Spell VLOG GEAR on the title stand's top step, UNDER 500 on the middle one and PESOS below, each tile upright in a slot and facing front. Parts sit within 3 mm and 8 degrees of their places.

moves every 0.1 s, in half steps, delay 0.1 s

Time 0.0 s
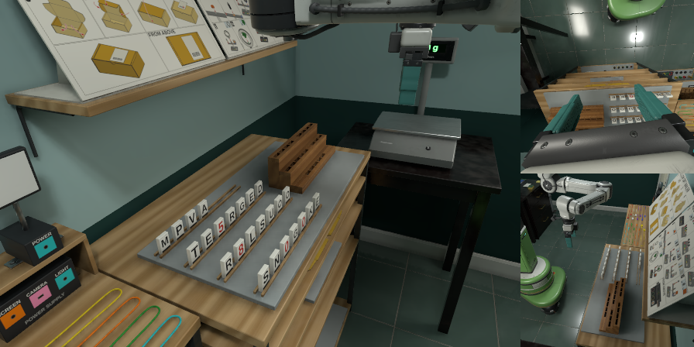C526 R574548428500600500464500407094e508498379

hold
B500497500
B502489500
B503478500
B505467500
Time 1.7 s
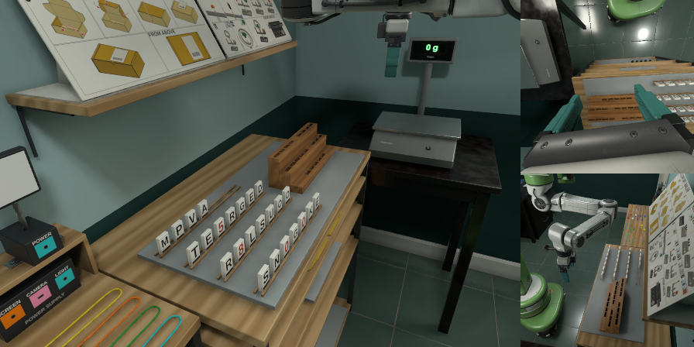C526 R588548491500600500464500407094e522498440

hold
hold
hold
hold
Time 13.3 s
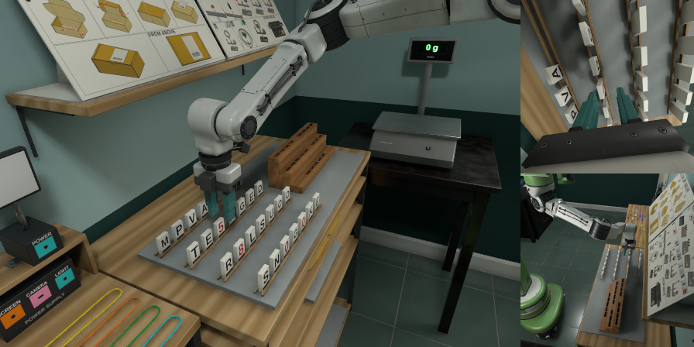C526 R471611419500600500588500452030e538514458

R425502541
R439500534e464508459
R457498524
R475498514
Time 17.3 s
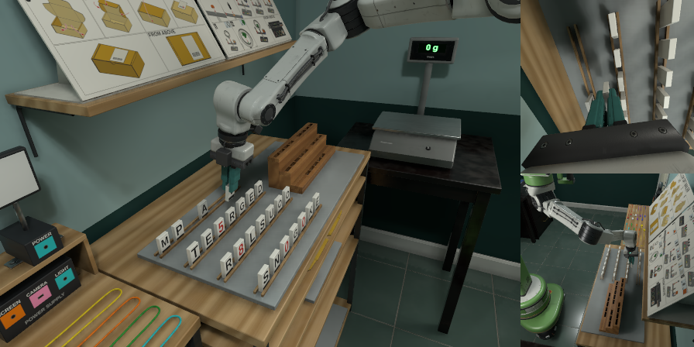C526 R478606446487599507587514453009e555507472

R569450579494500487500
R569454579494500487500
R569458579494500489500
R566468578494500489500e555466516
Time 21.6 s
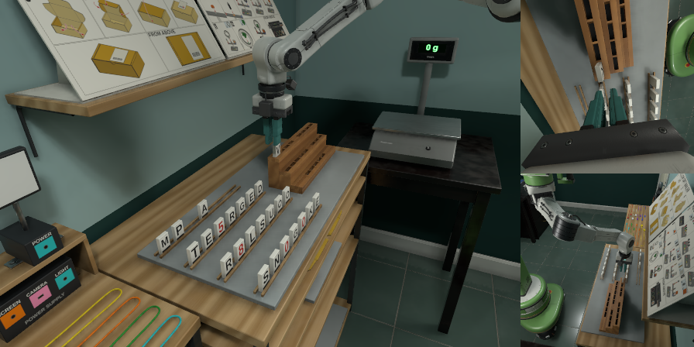C526 R505589469500600500588500453013e581489482

R473530393e448528487
R473536393e440534483
R471538396e435538479
R472540398
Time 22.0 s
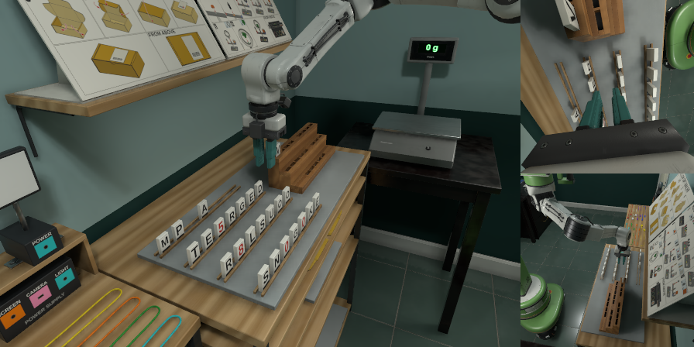C526 R499595447500600500588500453021e569494479

R476546397
R474544397
R473546400e432552457
R476542409e438542457
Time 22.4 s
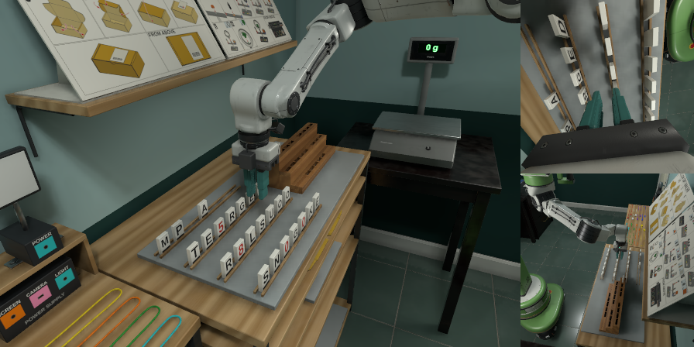C526 R493605425500600500588500453021e556504473

R479536421
R486526443
R490514469
R496504489
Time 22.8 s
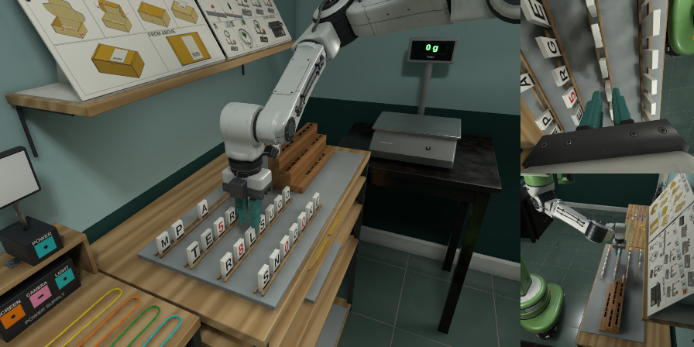C526 R489612411500600500588500453021e545513464

hold
hold
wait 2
R502516499
R501532497
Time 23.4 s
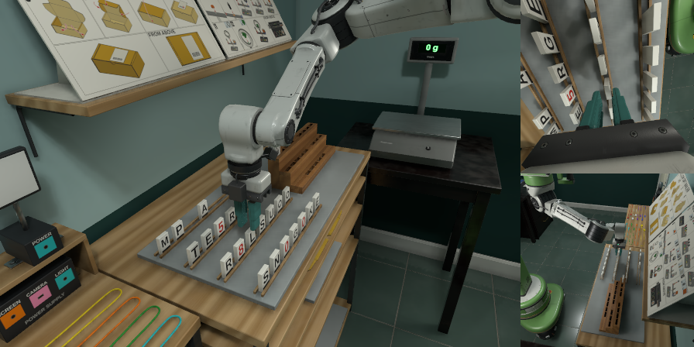C526 R489612410500600500588500453021e544514463

R501532497
R500520500
R501512502
hold
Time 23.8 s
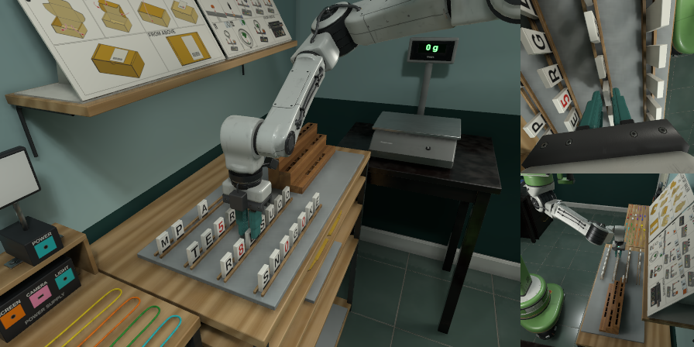C526 R489618410500600500588500453021e544518462

hold
R500498500500500500479
hold
hold
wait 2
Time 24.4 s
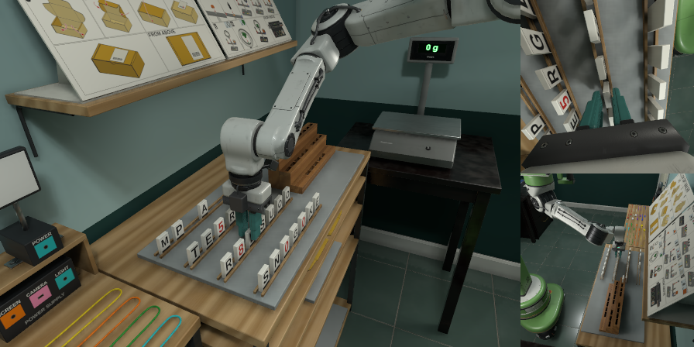C526 R489618410500600500588500453019e544518462

hold
hold
hold
R500480500
R501458502e498468507
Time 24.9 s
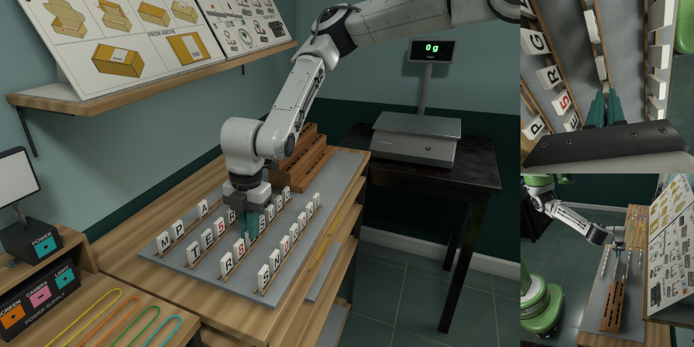C526 R489618410500600500588500453009e544518462

R501442510e505452515
R504436520
R510432539
R518430557
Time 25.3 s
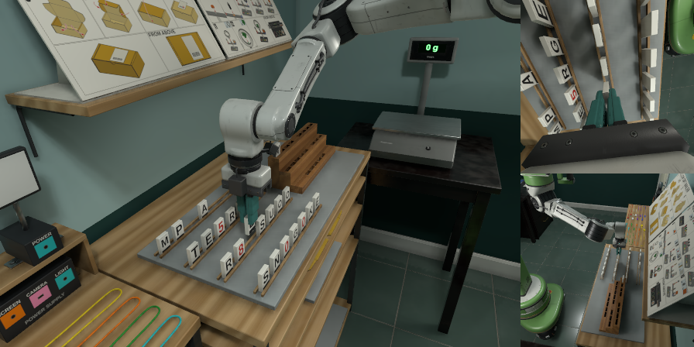C526 R490608412500600500588500453009e545510465

R524434576
R530438587e563438541
R532444595
R533448597
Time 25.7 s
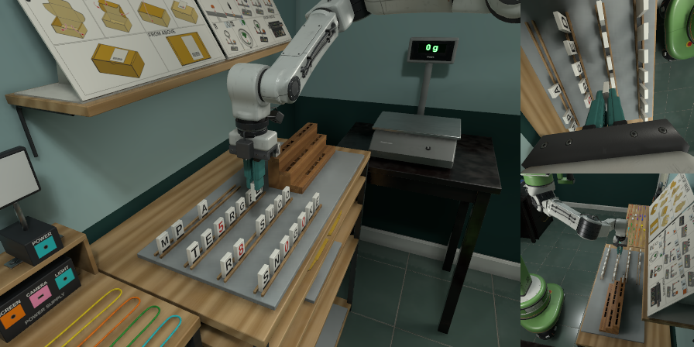C526 R494594427500600500588500453009e557498474

R536456600e574454527
R536462602e574456523
R535466604e571462518
R533470605e567468514
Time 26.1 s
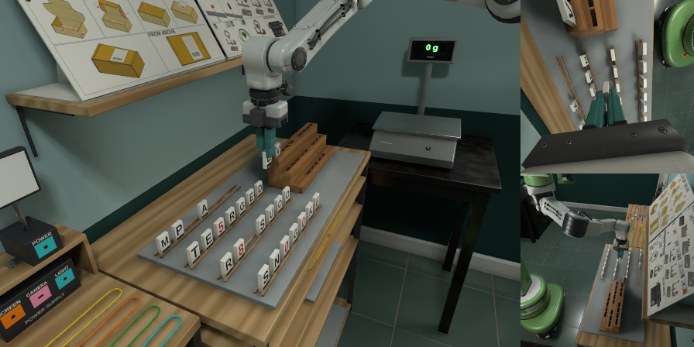C526 R502584448500600500588500453009e572488480

R536478606e562480512
R536486606e557486509
R532496601e546494506
R528504594
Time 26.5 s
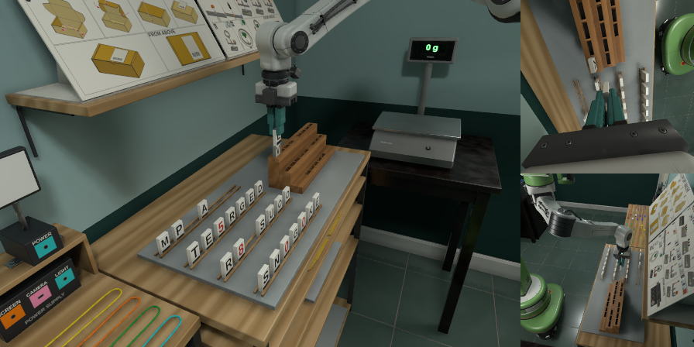C526 R509580470500600500588500453009e586483482

R520518577
R513530561
R503544535
R496552514
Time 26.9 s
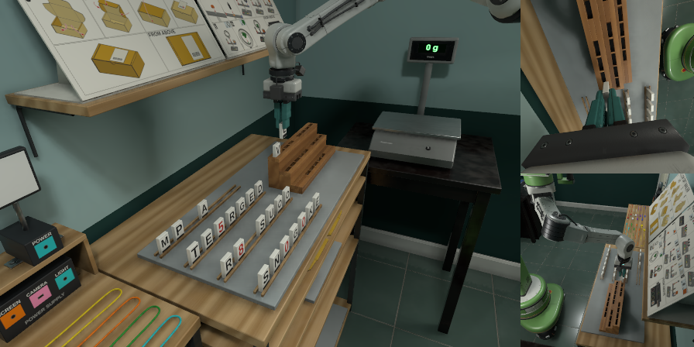C526 R513583487500600499588500453009e591487483

R492542501e481524500
R494528495
R497512497
hold
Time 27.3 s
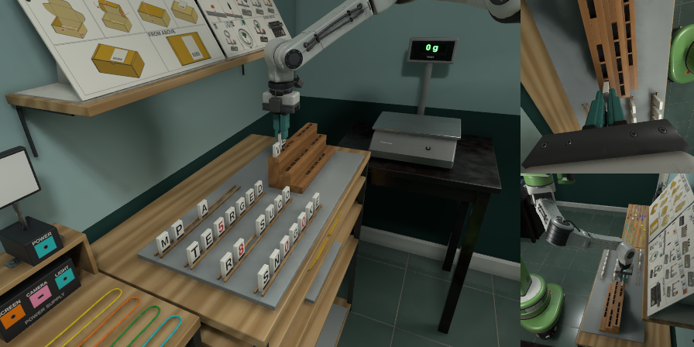C526 R512592488500600500588500453009e588492483

hold
R499498498
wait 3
R500502500
R500506500
R499510498
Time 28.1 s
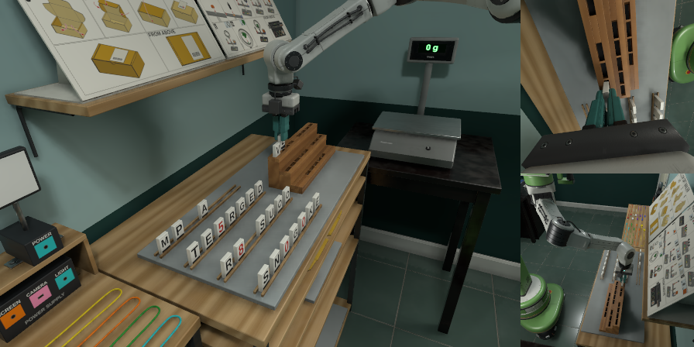C526 R512592488500600500588500453009e588493483

R500510500
R500510500
R500512500
R500512500
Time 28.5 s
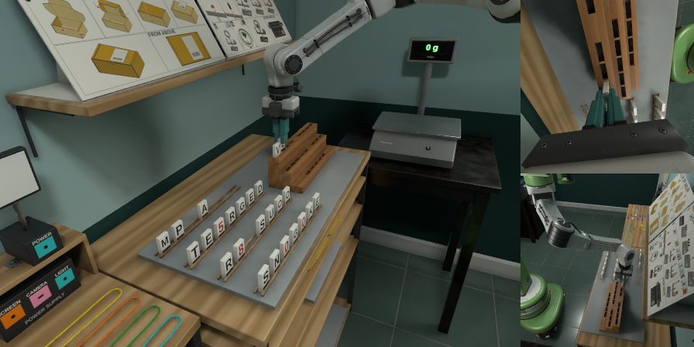C526 R512595488500600500588500453009e588494483

R500510500
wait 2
R500502500500500500510
R500502500500500500504
hold
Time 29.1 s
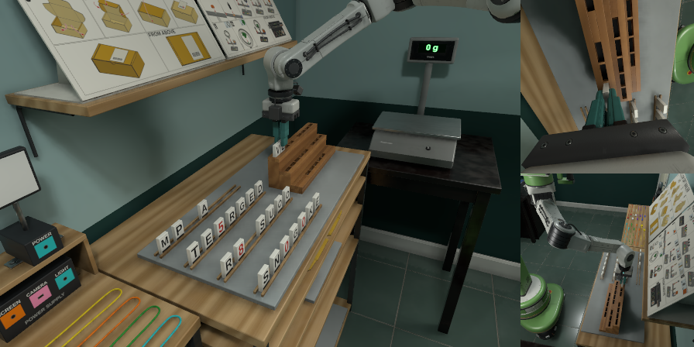C526 R512596488500600500588500453009e587496483

hold
hold
hold
hold
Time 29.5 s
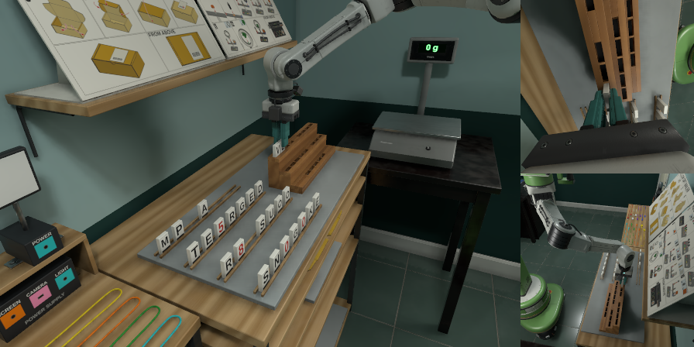C526 R512597488500600500588500453013e587496483

hold
hold
R502474499
R501450496
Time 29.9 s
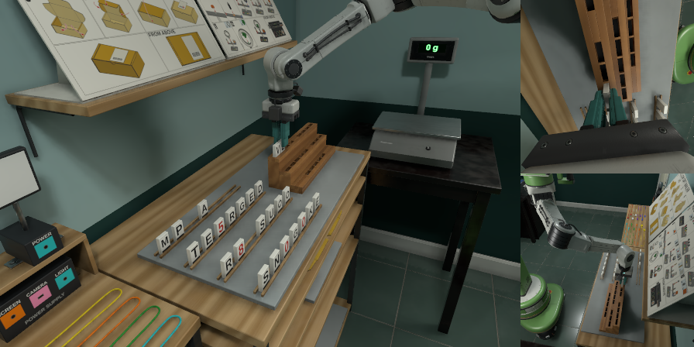C526 R512596488500600500588500453013e587496483

R497450476
R493470452e495470497
R489494426
R488512409500500500508
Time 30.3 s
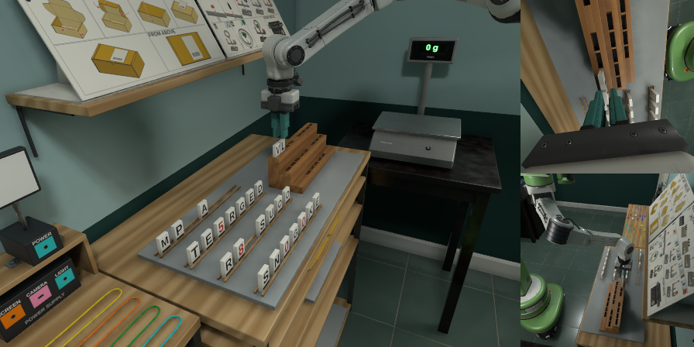C526 R511588481500600500588500453013e588490483

R488536401
R490552402e463536495
R491564404
R491568411
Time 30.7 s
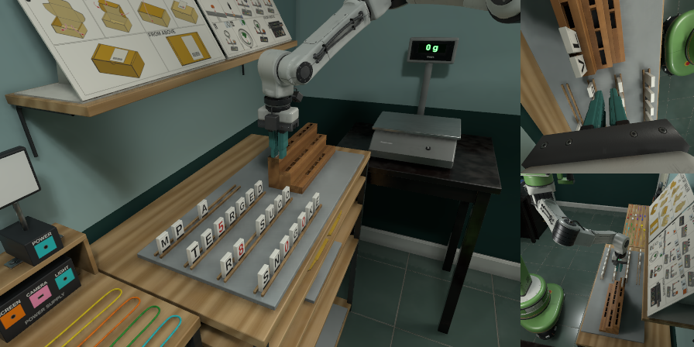C526 R509596461500600500588500453014e582494482

R491566419
R493560431
R496544453
R498526473
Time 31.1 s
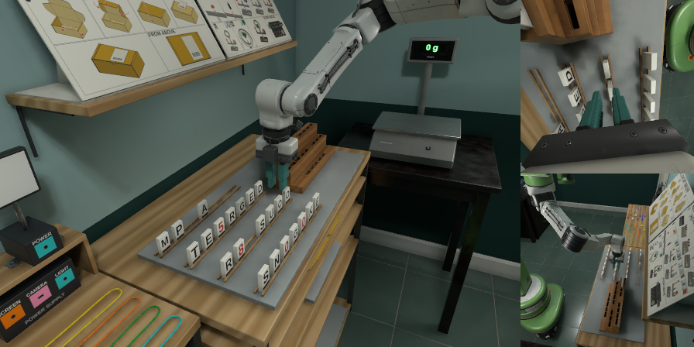C526 R507610445500600500588500453021e574507480

R499510490
hold
hold
R502500499
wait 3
R500516500
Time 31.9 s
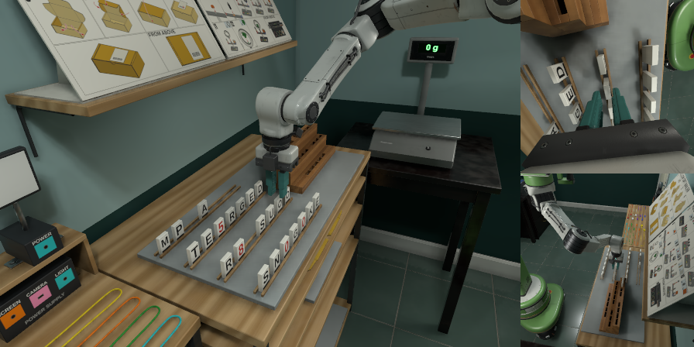C526 R507612443500600500588500453021e572510479

R500530500e492516494
R500532500
R500522500
hold
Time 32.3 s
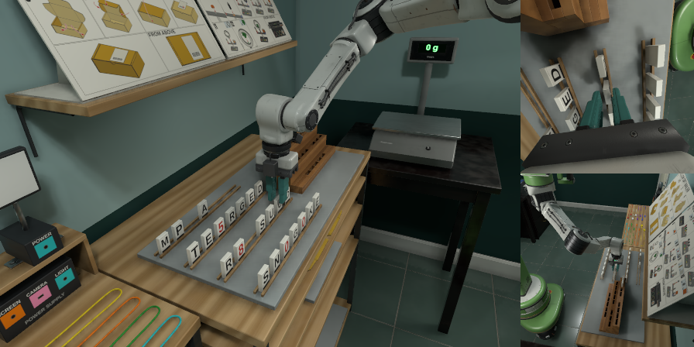C526 R507617443500600500588500453021e571513478

R500502500
hold
R500500500500500500479
hold
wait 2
